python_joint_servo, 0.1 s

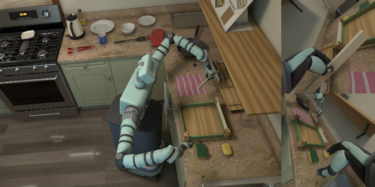R joints 32 94 3 99 155 -87 -11, 450 -353 1140, 12 19 -98, 51 83 22, 60, tips 12 3 104, 17 76 106, 4 76 105. L joints -44 119 59 106 126 -55 19, 484 327 1078, 2 0 -100, -90 44 -2, 3, tips 13 -31 104, 17 -47 106, 4 -47 106. Torso joints 220. Base. Camera 508 -1023 2421, -27 60 -76, 94 34 -7
right.servo_j([0.566, 1.643, 0.048, 1.720, 2.700, -1.523, -0.198])
right.gripper.move(0.060)
right.move_thumb(0.012, 0.003, 0.104)
right.move_index(0.017, 0.076, 0.106)
right.move_middle(0.004, 0.076, 0.105)
left.servo_j([-0.768, 2.085, 1.037, 1.855, 2.192, -0.966, 0.326])
left.gripper.move(0.003)
left.move_thumb(0.013, -0.031, 0.104)
left.move_index(0.017, -0.047, 0.106)
left.move_middle(0.004, -0.047, 0.106)
torso.move(0.220)
base.move(0.000, 0.000, 0.000)

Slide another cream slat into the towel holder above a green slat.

left.servo_j([-0.771, 2.117, 1.052, 1.885, 2.260, -0.934, 0.214])
left.gripper.move(0.000)
left.move_thumb(0.014, -0.045, 0.100)
left.move_index(0.017, -0.038, 0.102)
left.move_middle(0.003, -0.043, 0.104)
